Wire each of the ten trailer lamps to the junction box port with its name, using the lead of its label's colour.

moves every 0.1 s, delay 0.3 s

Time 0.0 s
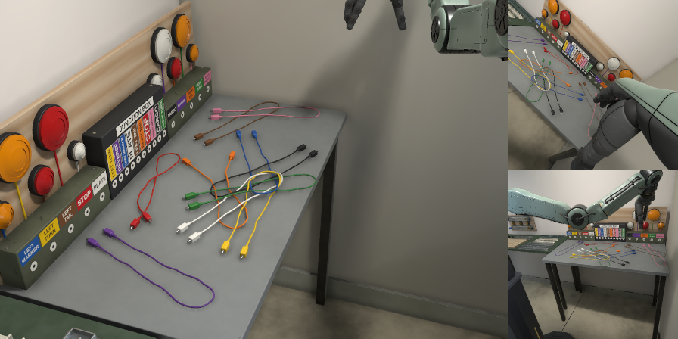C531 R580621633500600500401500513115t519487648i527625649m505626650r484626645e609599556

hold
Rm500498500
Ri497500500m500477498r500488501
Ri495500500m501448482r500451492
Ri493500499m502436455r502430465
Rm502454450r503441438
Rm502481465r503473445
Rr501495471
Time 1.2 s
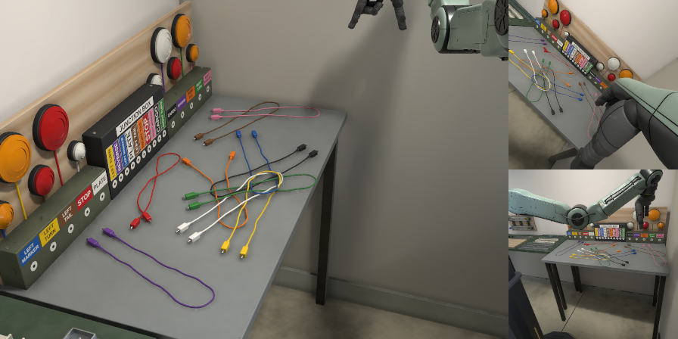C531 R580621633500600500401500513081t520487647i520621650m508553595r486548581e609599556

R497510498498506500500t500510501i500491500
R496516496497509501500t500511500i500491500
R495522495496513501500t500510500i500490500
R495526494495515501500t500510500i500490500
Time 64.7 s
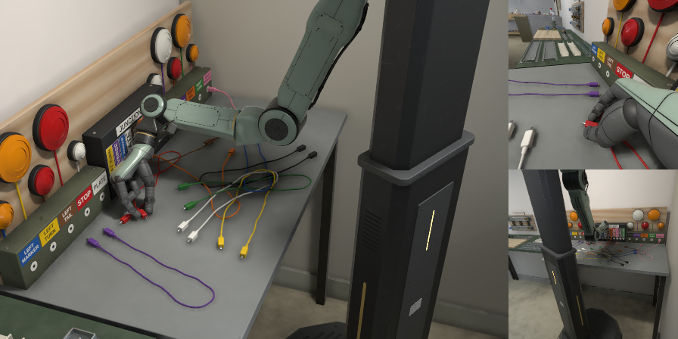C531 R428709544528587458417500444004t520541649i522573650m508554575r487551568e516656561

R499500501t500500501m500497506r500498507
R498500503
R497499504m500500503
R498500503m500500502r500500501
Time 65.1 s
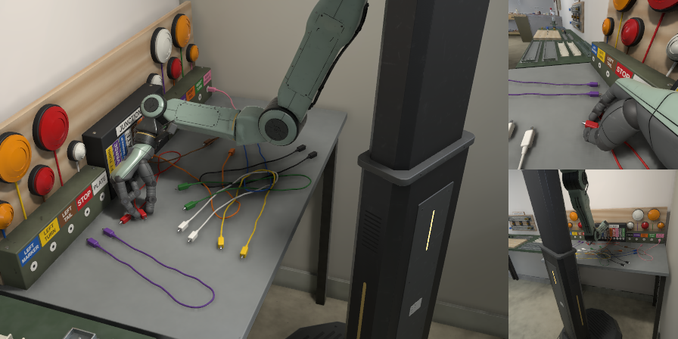C531 R428709544528586458417500444006t520538648i522574650m508553579r487550571e516656561

R499500502m500500503r500499502
Rm500500503r500499502
hold
Rt500502500m499501505r500500504
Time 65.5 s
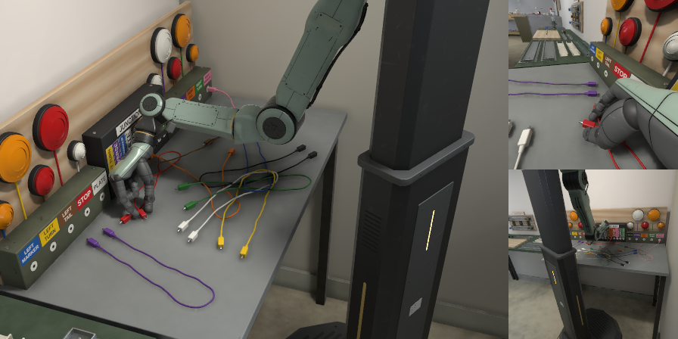C531 R427709546528586458417500444005t520539649i522574650m508551583r487549575e514655561

Rt500505500i500497500r500500503
R500501500
Rt500505500i500496500
Rt500503499i500498499
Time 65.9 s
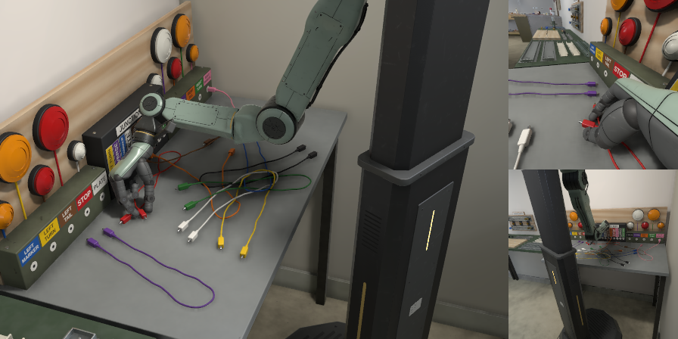C531 R427709546528586458417500444004t520540649i522574650m508552587r487548579e514655562

Rt500510497i501491497m500500498r500500498
Rt501516494i503485494m500500496r500500496
Rt500512496i502489497
Rt500509497i501491497m500500496r500500496
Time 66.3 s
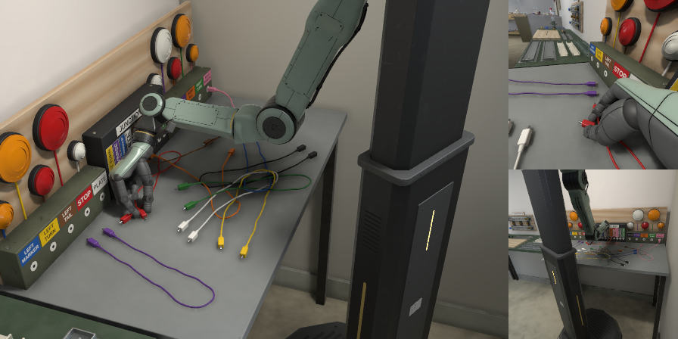C531 R427709546528587458417500444001t520542649i521572650m508552589r487548579e514655562

Rt500506498i500494498m500500496r500500497
Rr500500497
Rm500500496r500501497
Rr500501497
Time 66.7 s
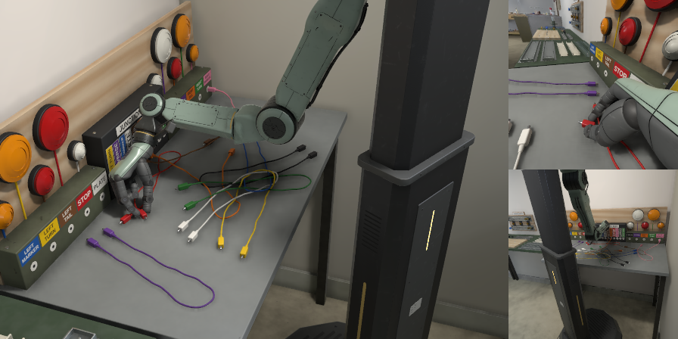C531 R427709546528587458417500444000t520544648i522571650m508553584r487548574e514655562

R500497500m500500496r500501497
R500493500
R500487500m500501497r500501498
R500484500
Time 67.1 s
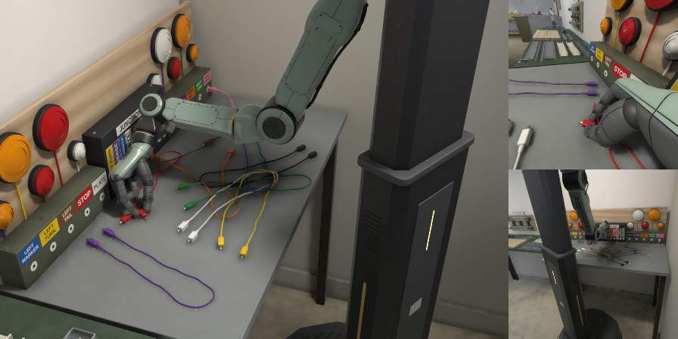C531 R427709546528586458417500444000t520543648i521572650m508553580r487549571e514655561

R500486500
R501491500r500501499
R500495500
hold
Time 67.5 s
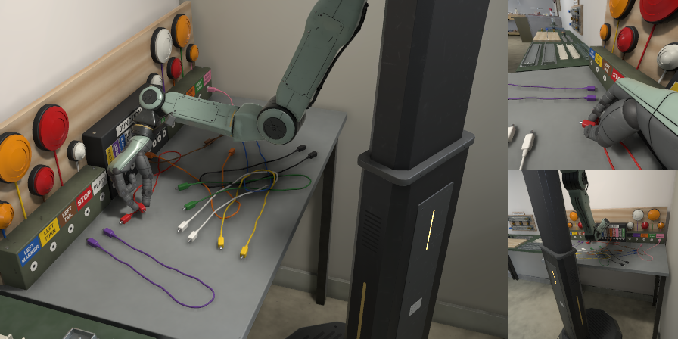C531 R427704546528587458417500444000t520543648i521572650m508554577r487550568e515655561

hold
hold
R500500502500502500500
R501499504501505499500
R501497508501509499500
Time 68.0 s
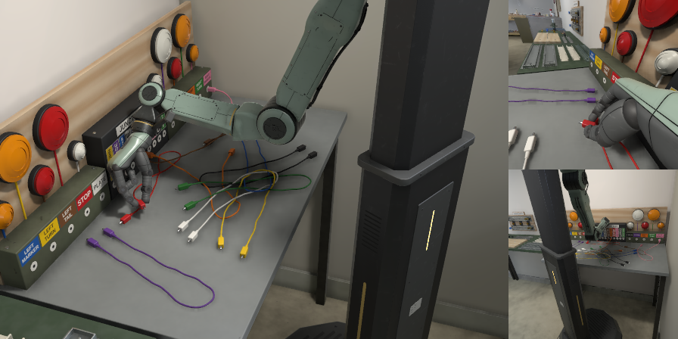C531 R427702546528587458417500444000t520543648i521572650m508554576r487551568e515655561

R501495511500512500500
R502494513500515500500
R503494515501517499500
R503494516500518499500t500508498i501492498m500500499
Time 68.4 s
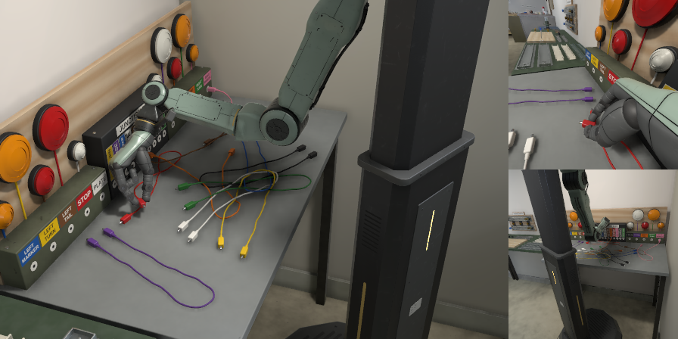C531 R427701548525587457413501451000t520543648i521572650m508554576r487551568e517656561

R502494516500518499500t501509497i502490497
R502493516501518499500t501511496i502489496
R502494515501518499500t502513496i502487496
R502496515500519499500t502515495i502486495
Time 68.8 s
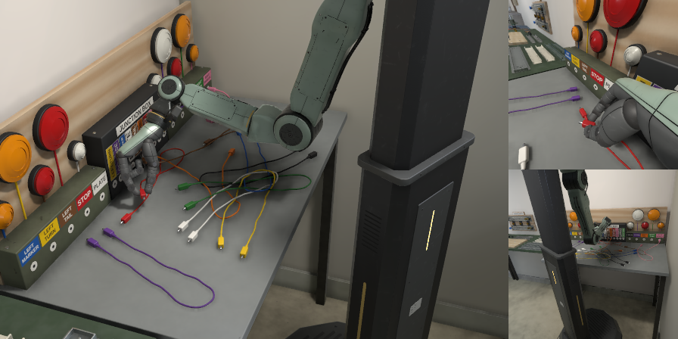C531 R428699554515586452403502474000t520543648i521572650m508554576r487551568e526659559

R502497515500518500500t502517495i502484495
R503498515500518500500
R503500515500518499500t502513496i502486496
R502500515500518499500t502515495i503484494
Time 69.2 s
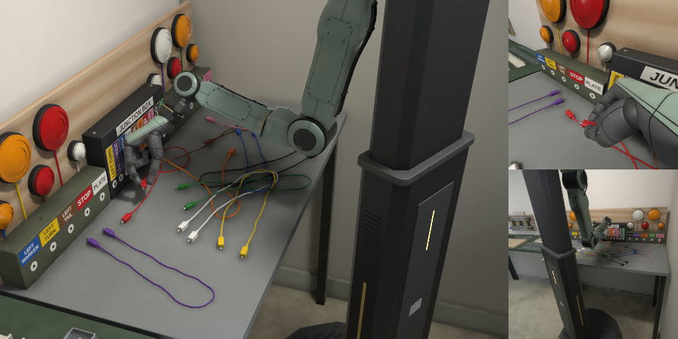C531 R428696561502586450400504502000t519544648i522571649m508554575r487551568e534661556

R502500515500518499500
R502500515500518499500
R502500514501518499500t502516494
R502500514501518499500
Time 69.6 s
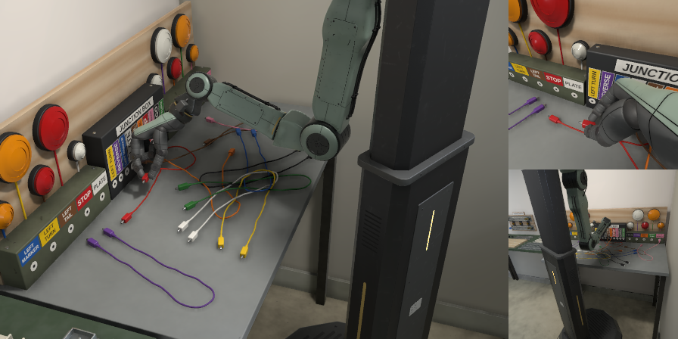C531 R429696567489586451405505529000t519544648i521571650m508554575r487551568e541662553

R502500514500519499500
R502500515500519499500
R502501515500518499500
R501500514500518500500
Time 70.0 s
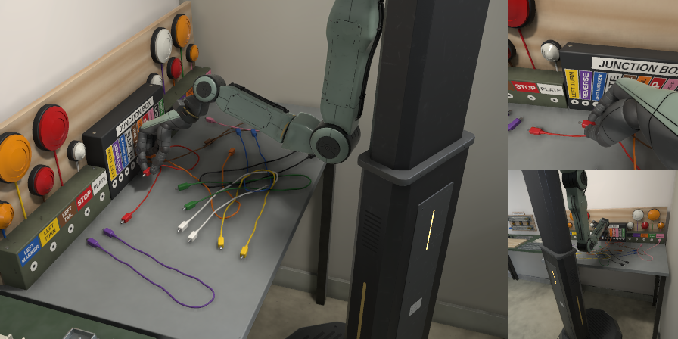C531 R430696574477587455416506554000t519544648i522571650m508554575r487551568e547662550

R502500514500518500500
R502500514499518499500
R502500514499518499500
R501500514500518500500
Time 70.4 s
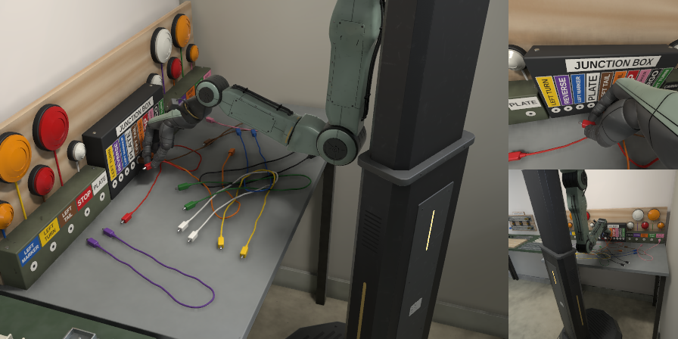C531 R430696581466586463435507576000t519544648i522571650m508554575r487551568e550662549

R501500514500518500500
R502500513499518499500
R503500513499519499500
R503500513500519500500
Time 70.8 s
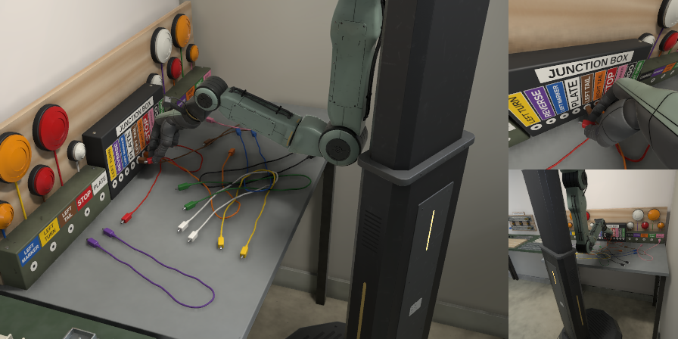C531 R431696588458586472458509590000t519544648i522571650m508554575r487551568e551662548

R504500513500518500500t503516495
R505500513499518499500
R505500513499518499500
R504501513499518500500
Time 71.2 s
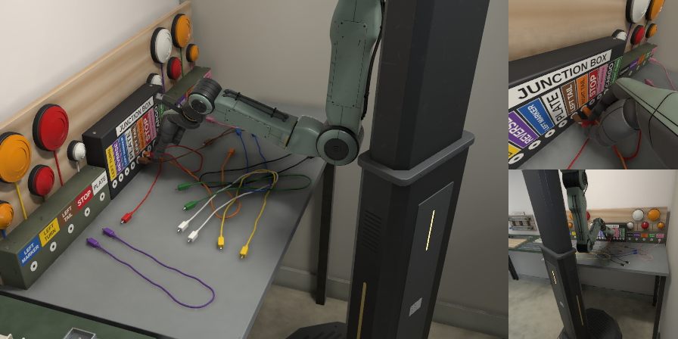C531 R432696594451586484485510598000t519544648i522571650m508554575r487551568e549662549

R504501512499518500500
R503502512500517500500
R501504512500515500500
R497507510500512500500
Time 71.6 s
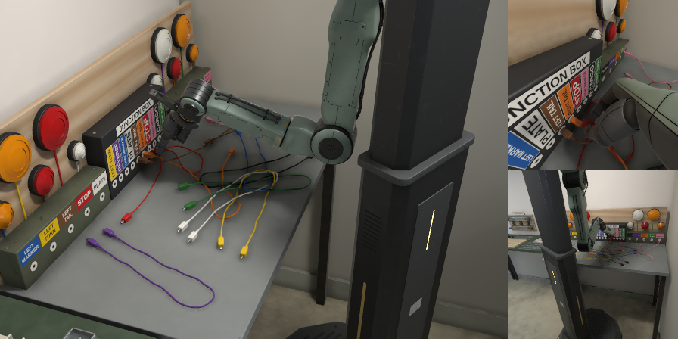C531 R434696600449586497513512598000t520544648i522571650m508554575r487551568e545662550

R494509508500508499500t502511497i501490497
R493509505500504499500t502506498i500494498
R495507503500502500500
hold
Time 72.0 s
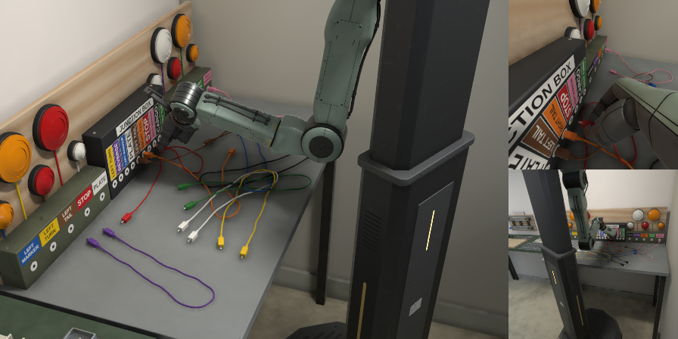C531 R435698606449586508535512593000t520544648i522571650m508554575r487551568e539662551

R499501500
hold
hold
R499499501500496500500
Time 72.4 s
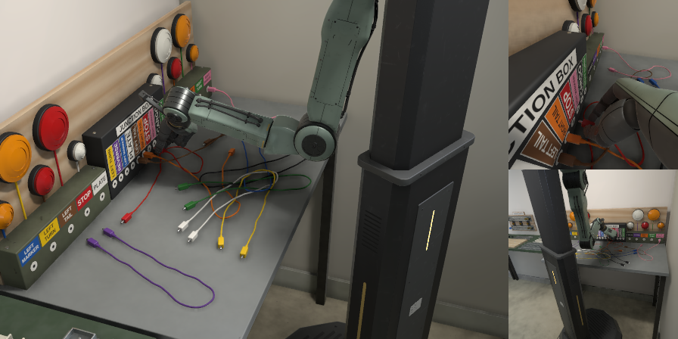C531 R433701607450586510539512591001t521543648i521571650m508554575r487551568e536661552

R498499502499493500500
R496500503499491500500
R495501503500492500500
R495501502500495500500
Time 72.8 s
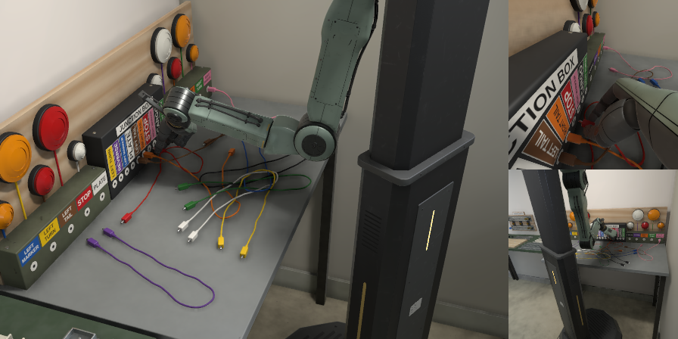C531 R432701607449586509537512592001t521543648i521571650m508554575r487551568e536661552

R495501501
R495500501t499507498
R496500501
R496500501t500509498i501492498
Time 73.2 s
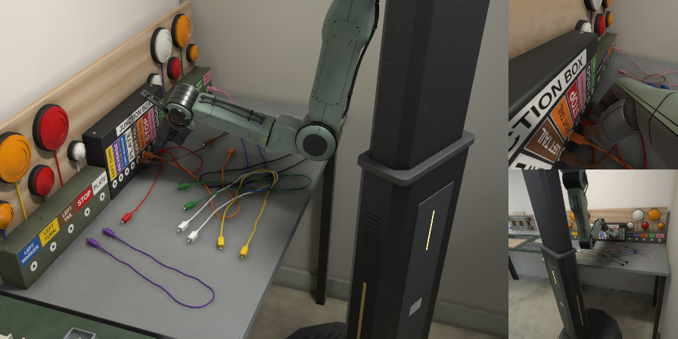C531 R430701608449586503527513596001t521543648i521571650m508554575r487551568e537661553

R496500500t502510497i502489497
Rt502512497i502487496
Rt502513496i502485495
Rt503515495i503484494
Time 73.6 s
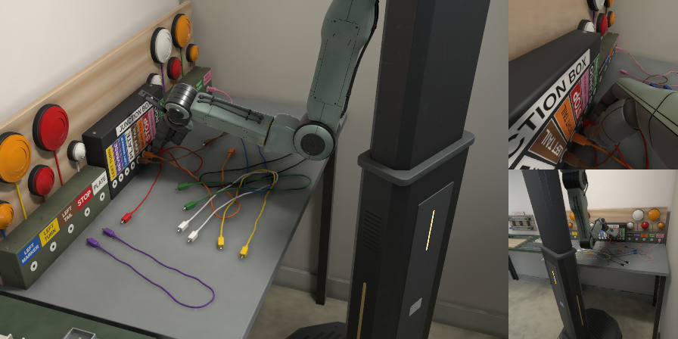C531 R429701609449586503527513596000t519543648i521572650m508554575r487551568e535661553

Ri503483494
Rt503517494i504481493
Rt503518493i504480492
R496500500
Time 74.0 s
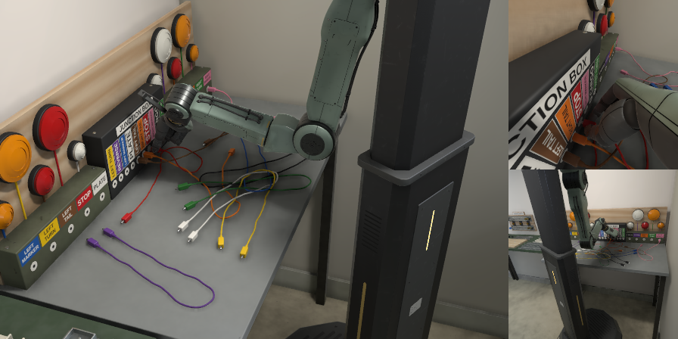C531 R429701609449586503527513596000t519544648i521572650m508554575r487551568e535661553

R495501499i502479492
R494501499
R494500499
R494500499
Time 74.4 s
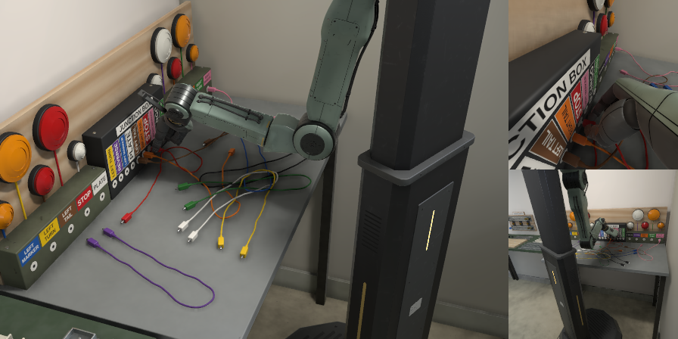C531 R429701609449586503527513595000t520545648i523571650m508554575r487551568e535661553

R493501499
R492501499
R492501499
R491501499
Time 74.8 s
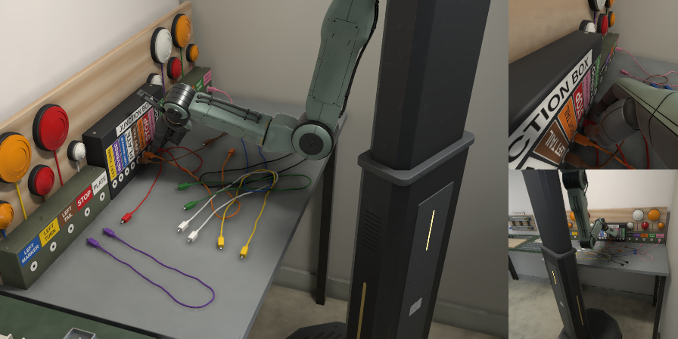C531 R428701609449586503527513595000t520545648i521572650m508554575r487551568e534661553

hold
hold
R492500499
hold
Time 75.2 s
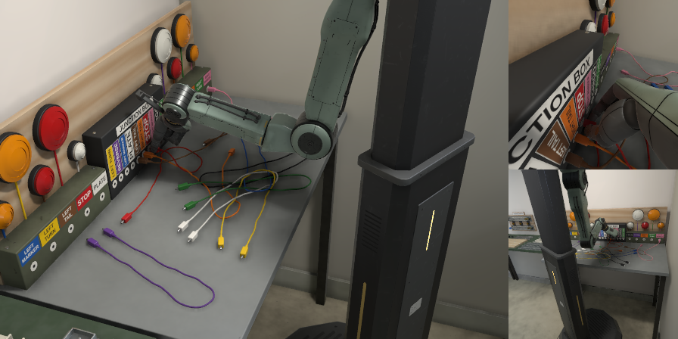C531 R428701609449586503527513595000t519545648i521572650m508554575r487551568e533661553

hold
R497500499t503517494i503480492
R501500499t503512496i503485495
R501499499t501504499i501495499
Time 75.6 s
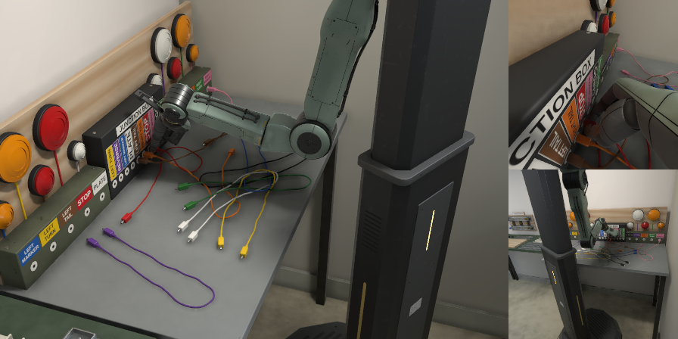C531 R427701609449586503527513595000t519545648i521572650m508554575r487551568e533661553

Rt499500500i500501500
R500498499t499500500
R500497499t499499500
R501495499i500499500
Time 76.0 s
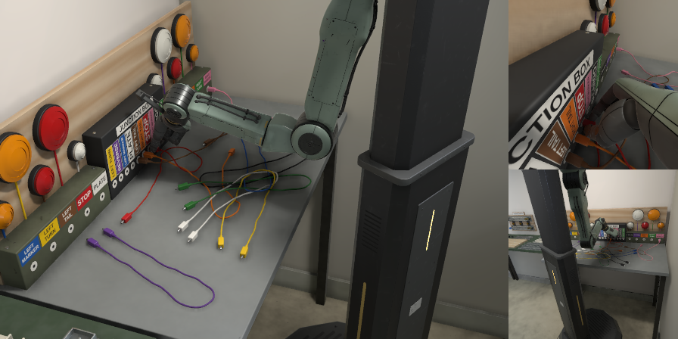C531 R428701609449586503527513595000t520544648i521572650m508554575r487551568e534661553

R502493499
R504492499
R506492498t500499499i500500499m500500501r500500501
R511490497t500494500i499503500m500500502r500498506
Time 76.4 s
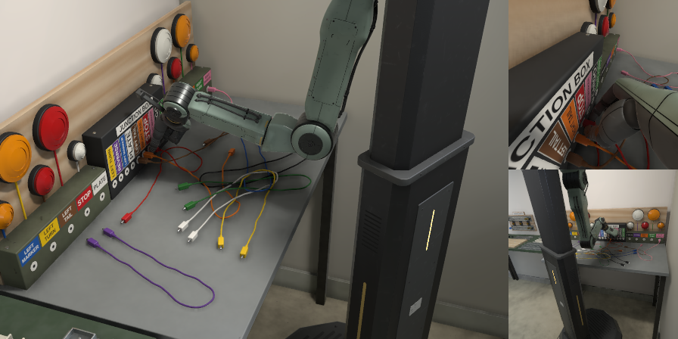C531 R428700609449586503526513596002t519543648i521575650m508554575r487551568e534661553

R516486497500499500500t500493500m500499508r500499506
R518485499500496499500t500494501m500499505r500499507
R518488501499493497500m500499509r500499506
R513493506499489495500m500500506r500499505
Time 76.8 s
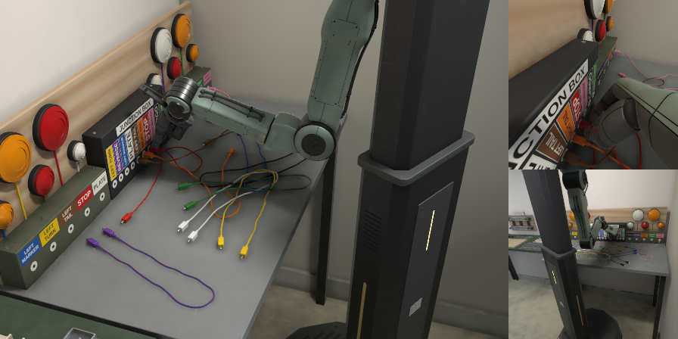C531 R431696608449586503526513596004t519541648i521575650m508554576r487551569e537661552

R508498510500486494500m500500506r500499503
R504500513501485494500
R503500513501485494500m500500502r500500501
R502500513501484494500
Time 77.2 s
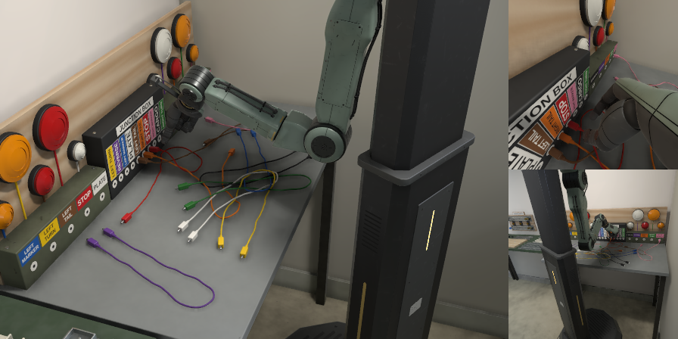C531 R438691608452588496517513598010t519535649i521577650m508552586r487549578e542662551

R502501513501484494500
R503501513502485494500
R503501513503485494500
R502501512503484494500
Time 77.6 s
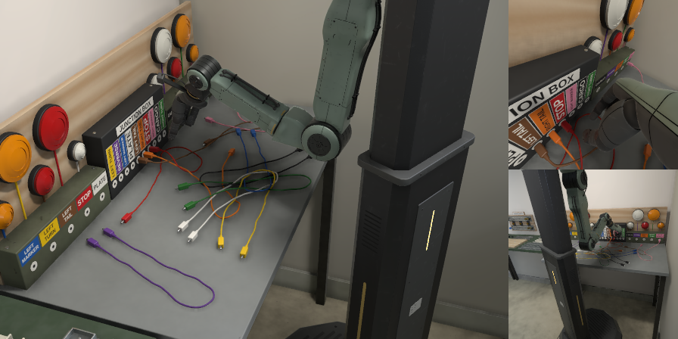C531 R440691613463592487494512599010t519535649i521577650m508552589r487549579e541662553

R502501512503484494500
R503501512503485494500
R503501512503485494500
R503501512504485495500
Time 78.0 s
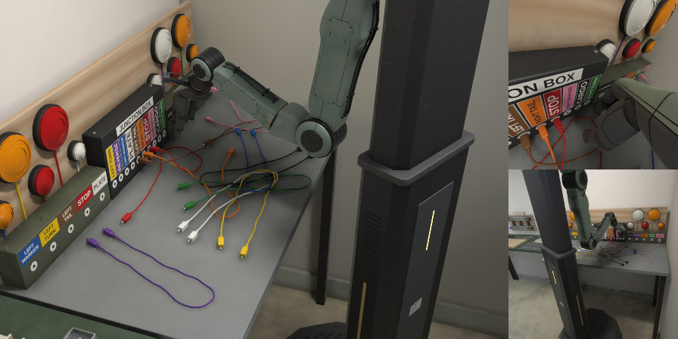C531 R442692618476595482472510595010t519535649i521577650m508552589r487549580e538661556

R502500512504485495500
R503501511504484495500
R503501511505485495500
R503501511505485496500
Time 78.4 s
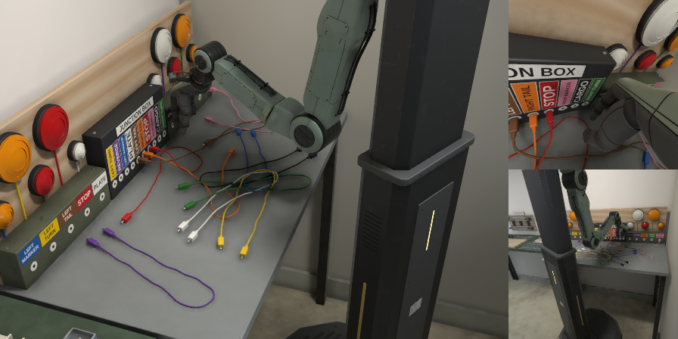C531 R444692624488598483451510587010t519535649i521577650m508552589r487549580e535661560

R503501511505485496500
R503501510505485496500
R503501511506485497500
R503501511506484497500
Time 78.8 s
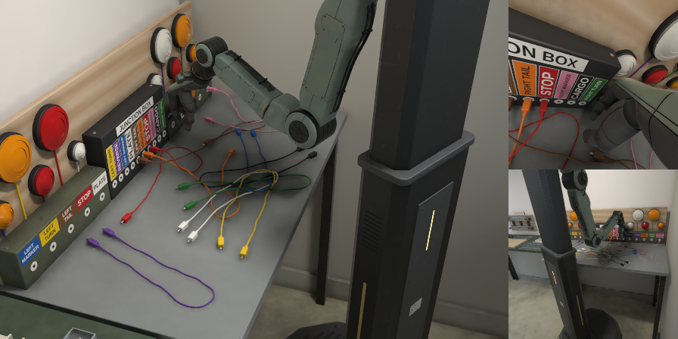C531 R446693629499599488433509573010t519535649i521577650m508552589r487549580e532660564

R504501511506484497500
R504501511506485498500
R503501510506485498500
R504501510506485498500
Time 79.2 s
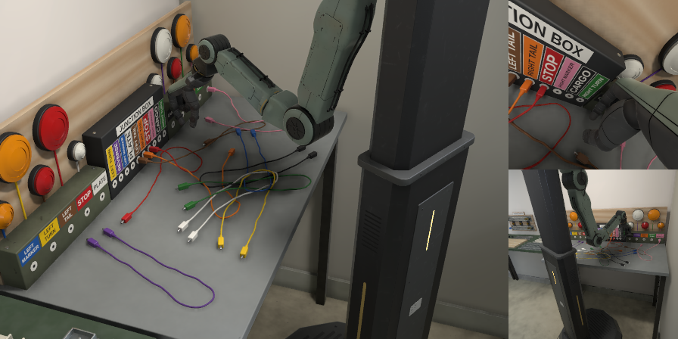C531 R448693634507600497417508556010t519535649i521577650m508552589r487549580e531659566

R504501510506485499500
R504501511506485500500
R505501511507485500500
R505502511507485500500
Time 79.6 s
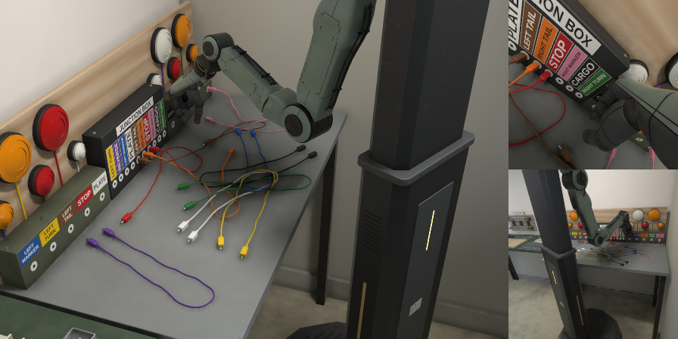C531 R450694639510599508407507536010t519535649i521577650m508552589r487549580e531659568

R505502510506485500500
R504501510506485500500
R505501511507485501500
R505502511507485501500
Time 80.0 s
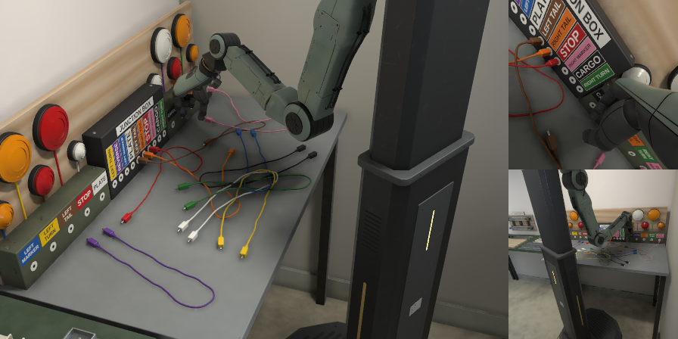C531 R452694644508598520401505514010t519535649i521577650m508552589r487549580e532658570

R506502511506485501500
R505501511506485502500
R506502511506485502500
R506502511506485503500
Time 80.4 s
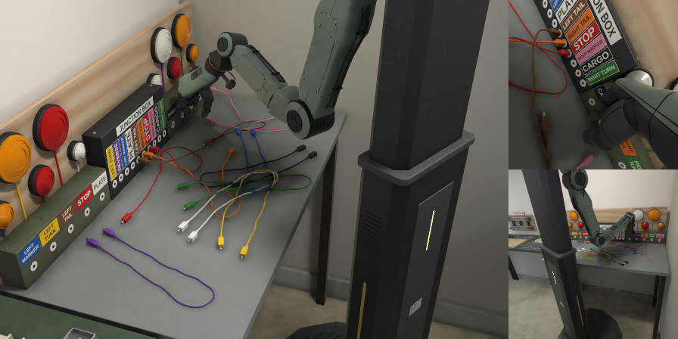C531 R454695649501595531400504491010t519535649i521577650m508552589r487549580e533658572

R505502512506485503500
R506502512505485503500
R506502512505485503500
R506503512505485504500
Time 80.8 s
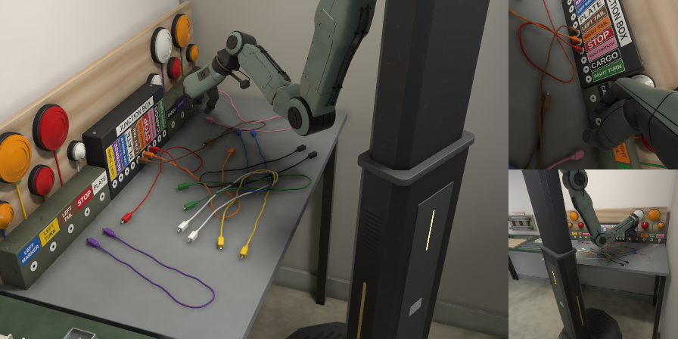C531 R456696654490591539405503469010t519535649i521577650m508552589r487549580e534658575

R506503512505485504500
R506502512505485504500
R506502512504485505500
R506503513504485505500
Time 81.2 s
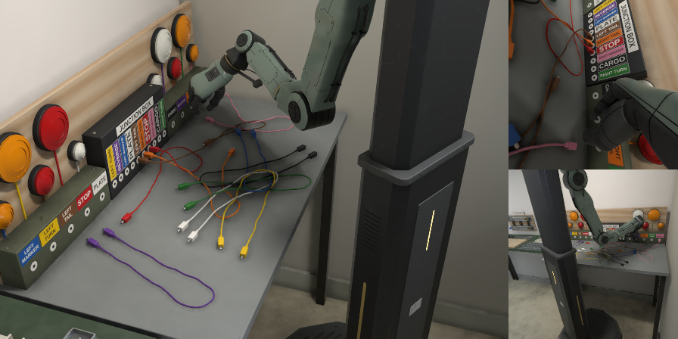C531 R458696660476587543415502448010t519535649i521577650m508552589r487549580e534656580

R506503513504486505500
R505502511503487505500
R504502509502489504500
R503501506502492502500
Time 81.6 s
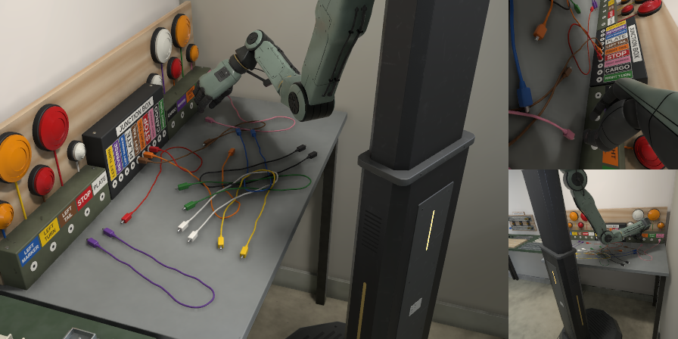C531 R460697665460582541429501430010t519535649i521577650m508552589r487549580e534654587

R502501504501495501500
R501500502
hold
R500500500500500500500
